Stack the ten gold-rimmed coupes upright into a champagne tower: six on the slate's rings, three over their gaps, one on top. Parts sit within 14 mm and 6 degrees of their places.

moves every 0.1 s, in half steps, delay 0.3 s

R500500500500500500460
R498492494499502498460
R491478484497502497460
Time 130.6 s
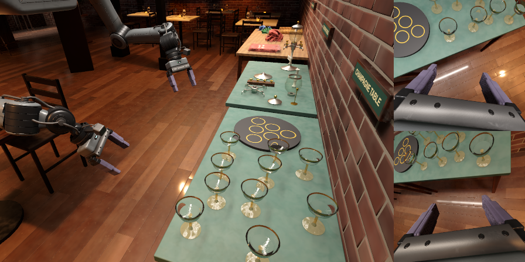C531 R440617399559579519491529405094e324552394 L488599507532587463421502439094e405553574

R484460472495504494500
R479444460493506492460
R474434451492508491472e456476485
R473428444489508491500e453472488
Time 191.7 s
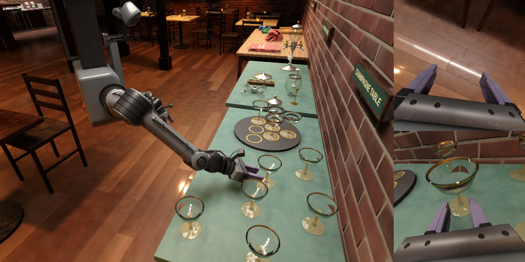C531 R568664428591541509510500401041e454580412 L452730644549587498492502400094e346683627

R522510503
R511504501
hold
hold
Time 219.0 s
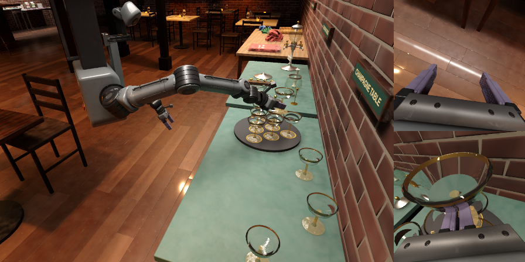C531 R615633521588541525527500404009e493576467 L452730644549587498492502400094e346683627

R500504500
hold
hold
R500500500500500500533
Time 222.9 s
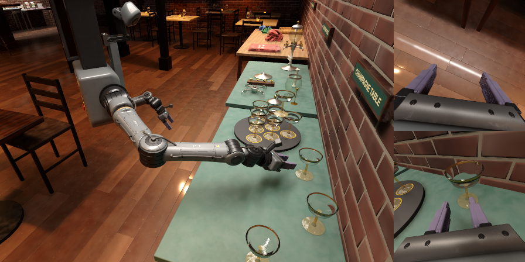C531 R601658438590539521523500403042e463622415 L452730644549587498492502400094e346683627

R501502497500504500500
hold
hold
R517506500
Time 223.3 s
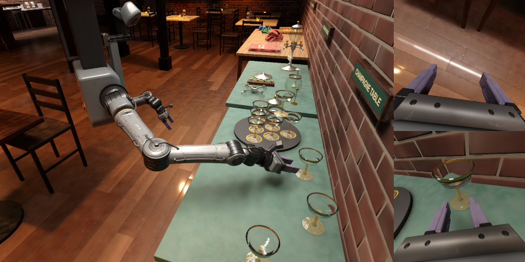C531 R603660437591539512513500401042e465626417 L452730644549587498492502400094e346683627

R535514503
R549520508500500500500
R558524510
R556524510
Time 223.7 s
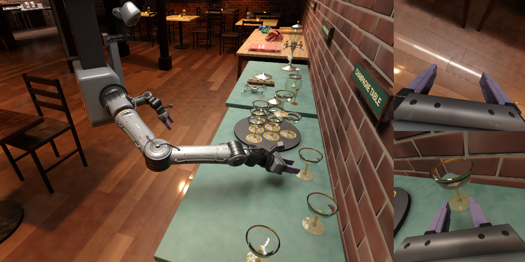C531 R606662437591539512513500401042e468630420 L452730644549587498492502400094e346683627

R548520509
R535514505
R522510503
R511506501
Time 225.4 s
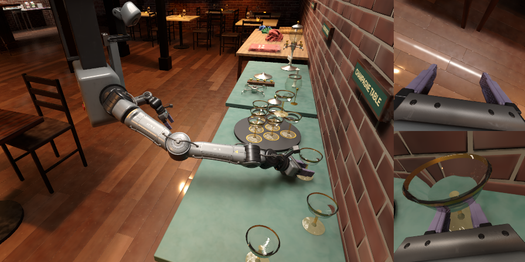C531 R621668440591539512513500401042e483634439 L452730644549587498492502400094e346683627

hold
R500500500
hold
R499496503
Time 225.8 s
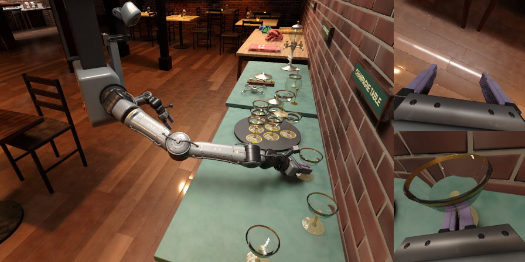C531 R621668440591539512513500401009e483634439 L452730644549587498492502400094e346683627

R499486503
R495468510500496500500
R490450520500492500500
R484434533500488500500
R475424551500484500500
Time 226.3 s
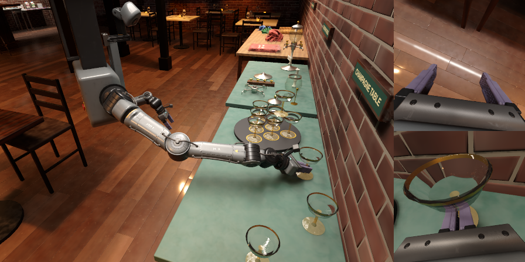C531 R621665441591539513514500401009e482633438 L452730644549587498492502400094e346683627

R469424564500480500500
R463430572500480500500
R459436578502482499500
R456442581500484500500
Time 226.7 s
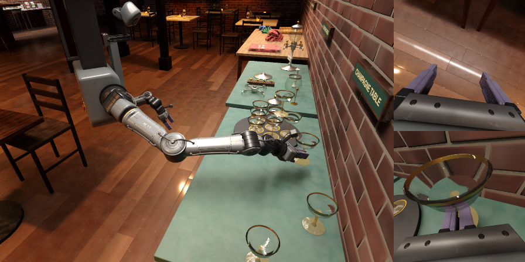C531 R615649451589540523526500403009e479628431 L452730644549587498492502400094e346683627

R456444583500486500500e492494490
R456448583500490500500
R455454585500494500500
R456458587502496499500
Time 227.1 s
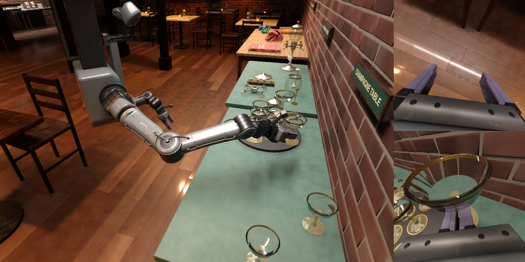C531 R606636469586539534537499407009e476626426 L452730644549587498492502400094e346683627

R456464587
R455470590
R456474593500502500500
R458480595
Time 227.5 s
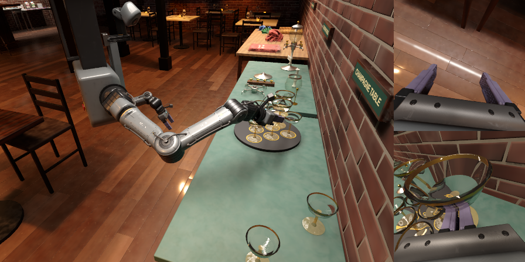C531 R596627488585539536540500408009e476625427 L452730644549587498492502400094e346683627

R465484596500504500500
R472488598500506500500
R483494599500506500500
R496500594500508500500
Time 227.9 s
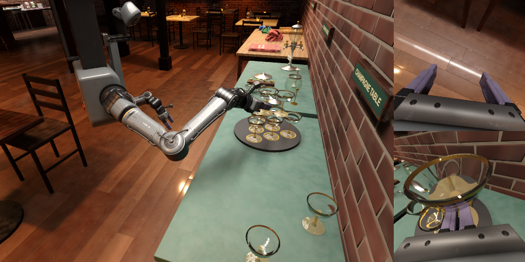C531 R586622509585539535538500407009e481628434 L452730644549587498492502400094e346683627

R507504582500508500500
R514504565500506500500
R516506545500504500500
R514504527500504500500
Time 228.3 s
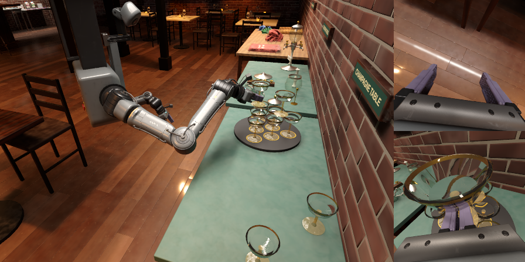C531 R585622529587539530532500405009e490632450 L452730644549587498492502400094e346683627

R508502512
hold
R500500500
hold
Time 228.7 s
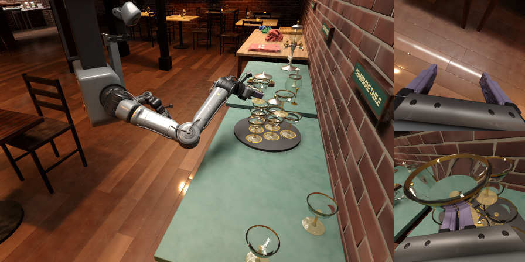C531 R588623536588539527529500404009e492632457 L452730644549587498492502400094e346683627

hold
R512504504
R523512507
R531520510
R536526513
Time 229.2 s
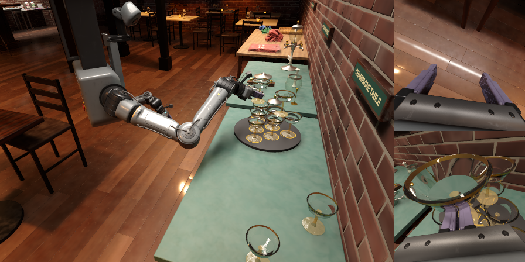C531 R589623537588539527529500404009e492632458 L452730644549587498492502400094e346683627

R536530511
R530530509
R522526507
R515522506
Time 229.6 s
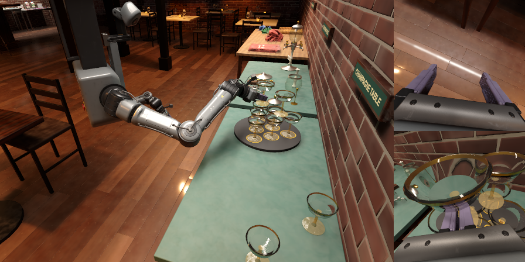C531 R596629539588540527530500404009e493632461 L452730644549587498492502400094e346683627

R507516502
R502512499
hold
hold
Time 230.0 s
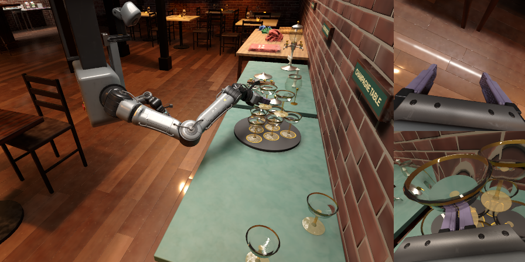C531 R600634540588539527530500404009e493633462 L452730644549587498492502400094e346683627

hold
R500500500500500500533
hold
hold
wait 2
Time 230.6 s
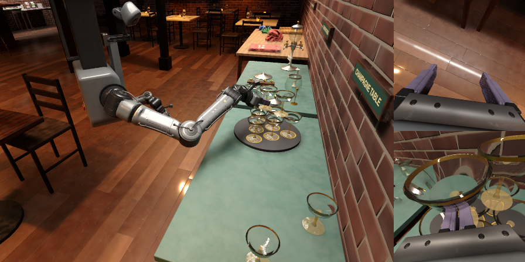C531 R600635540588539527530500404009e493633462 L452730644549587498492502400094e346683627

hold
hold
hold
R496498499
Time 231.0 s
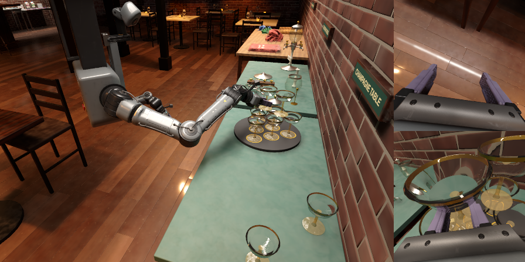C531 R600635540588539527530500404042e493633462 L452730644549587498492502400094e346683627

R488496496
R474492486500502500500
R459486472500504500500
R451484449500508500500e480510454
R449490426500514500500e474512448
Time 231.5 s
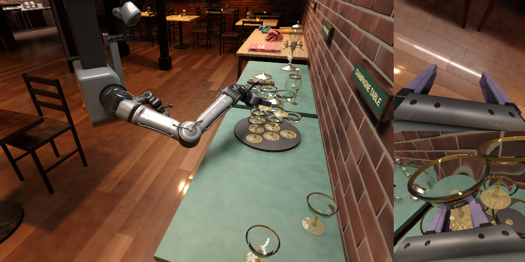C531 R595633538588539526529500404042e492634460 L452730644549587498492502400094e346683627

R454494410501518502500
R466498400501518502500
R476500394500518500500
R484502391500516500500
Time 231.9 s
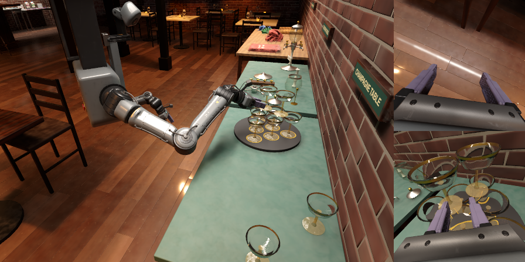C531 R586631524590539518520500402042e487636448 L452730644549587498492502400094e346683627

R490502391500510500500
R495500392500506500500
R499502392500506500500
R504506393500506500500
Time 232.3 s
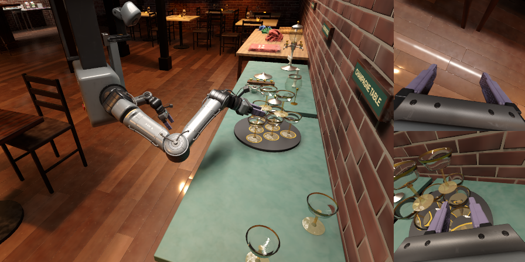C531 R582632498592539508509501400042e478631432 L452730644549587498492502400094e346683627

R504512393500508500500
R504516393498510501500
R502522396498510501500
R502526396500508500500
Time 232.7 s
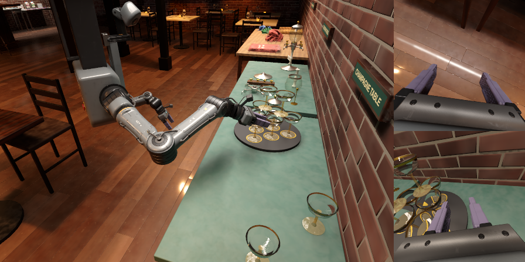C531 R582633477592539504504501400042e467616416 L452730644549587498492502400094e346683627

R501528398500506500500
R499528399500502500500
R495526400501496502500
R493524399500490500500
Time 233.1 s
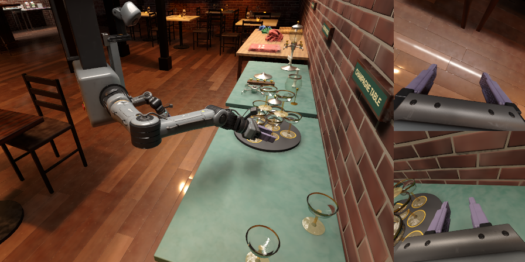C531 R583639451592539498498500400042e458593411 L452730644549587498492502400094e346683627

R493522399500486500500
R492520401500482500500
R492520401500482500500
R493522401500486500500
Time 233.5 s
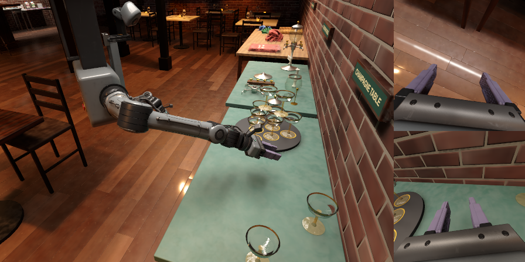C531 R581644428592539506506500400042e452582411 L452730644549587498492502400094e346683627

R498524401
R502528402500502500500
R506528407500514500500
R512530418500526500500
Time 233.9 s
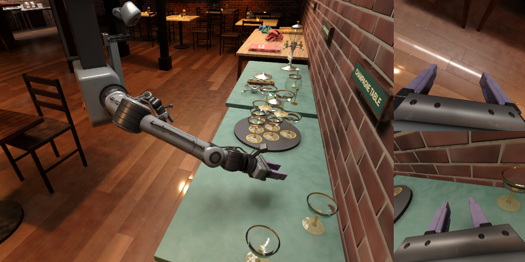C531 R580649406591539513514500401042e451584410 L452730644549587498492502400094e346683627

R515528432500532500500
R515524446499534498500
R515520457499536498500
R513520464500538500500
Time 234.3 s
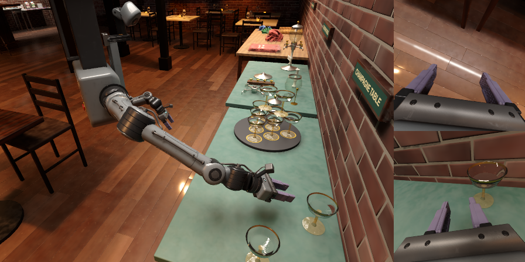C531 R582655390592539499499500400042e454591409 L452730644549587498492502400094e346683627

R511516471500534500500
R507514478500526500500
R504508488500518500500
R502502495
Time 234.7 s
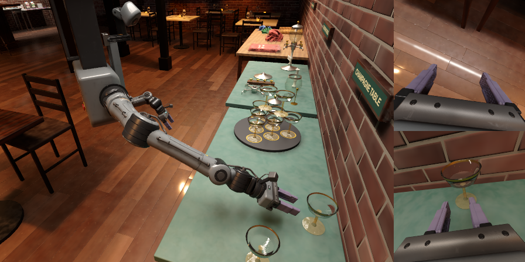C531 R585659382589539475473500404042e457597410 L452730644549587498492502400094e346683627

hold
hold
hold
R516506497498500501500
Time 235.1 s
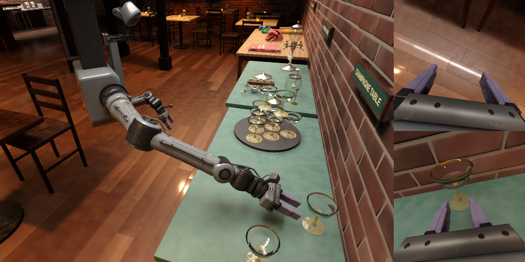C531 R586660380586539468465501406042e458599410 L452730644549587498492502400094e346683627

R533514491
R548522486
R555524481
R553524482
R545522484
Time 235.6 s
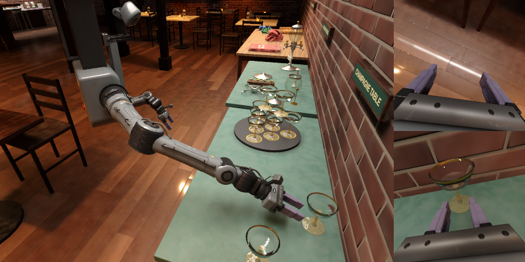C531 R591662379586539468465500406042e462610412 L452730644549587498492502400094e346683627

R534516488
R523508494
R512504498
hold
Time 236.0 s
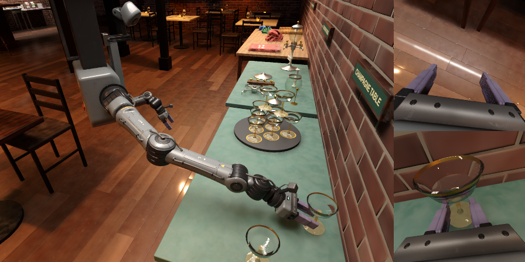C531 R602667375586539468465500406042e473625423 L452730644549587498492502400094e346683627

hold
hold
hold
R500500500500500500460
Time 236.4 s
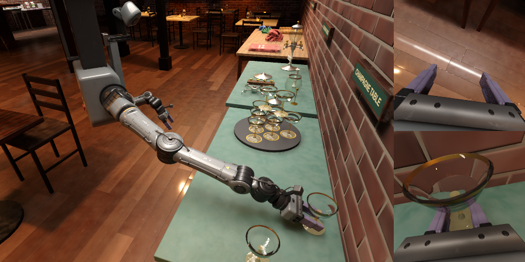C531 R604668374586539468465500406042e475626426 L452730644549587498492502400094e346683627

R500500500500500500460
R500500500500500500460
hold
hold
R500500500500500500469
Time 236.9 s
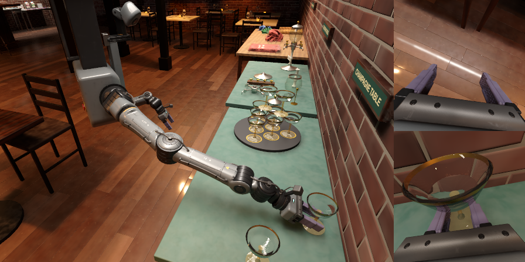C531 R604668374586539468465500406042e475626426 L452730644549587498492502400094e346683627

hold
hold
R499496503
R498486507
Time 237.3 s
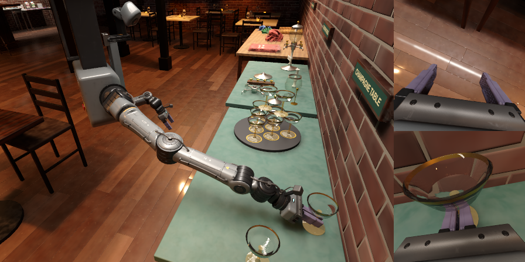C531 R604668374586539468465500406009e475626426 L452730644549587498492502400094e346683627

R496472518500498500500
R491458535502496499500
R485446556500494500500
R481440574500492500500
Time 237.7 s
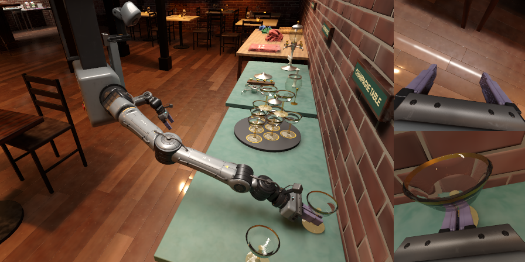C531 R603664378586539468466500406008e473624423 L452730644549587498492502400094e346683627

R479440586500492500500
R478440590501492502500
R479444594501490502500
R479448594502490499500
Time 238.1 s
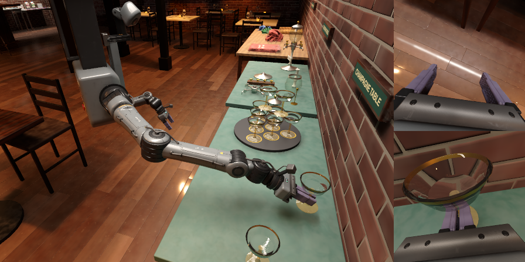C531 R598651395588539473471500404008e463610413 L452730644549587498492502400094e346683627

R478454596502490499500
R476462601500488500500
R474468604500488500500
R476474603500488500500
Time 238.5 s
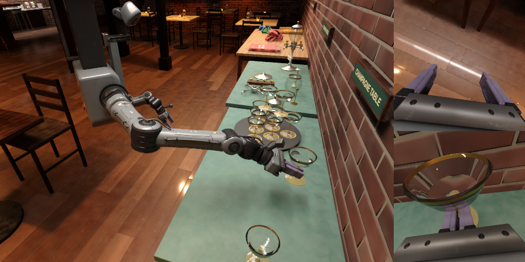C531 R594642413589539479477500403008e459600410 L452730644549587498492502400094e346683627

R476474603500488500500
R477472605500488500500
R476472603500490500500
R476474603500490500500
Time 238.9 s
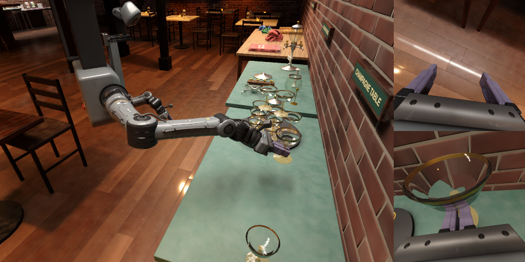C531 R587635439591539488487500401008e457597410 L452730644549587498492502400094e346683627

R477474605500488500500
R477474607502486499500
R479476606500486500500
R482478608500486500500e546556535
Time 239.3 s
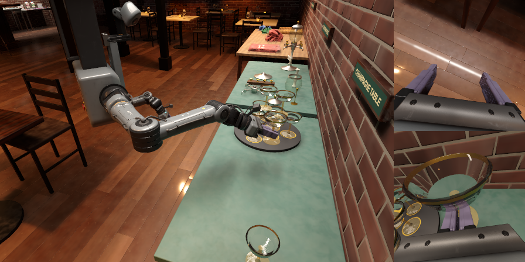C531 R582629463592539496496500400008e461603412 L452730644549587498492502400094e346683627

R483480610500486500500
R486482608500486500500
R493488608500486500500
R498490604500488500500
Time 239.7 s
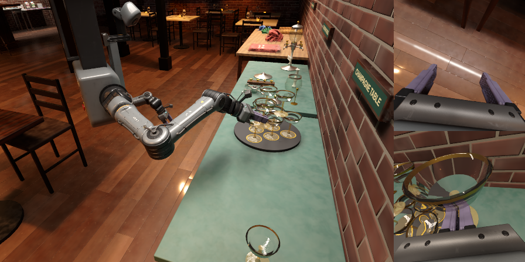C531 R578625483592539504505500400008e471615419 L452730644549587498492502400094e346683627

R504494592500488500500
R511498575502490499500
R512502553502492499500
R510500530
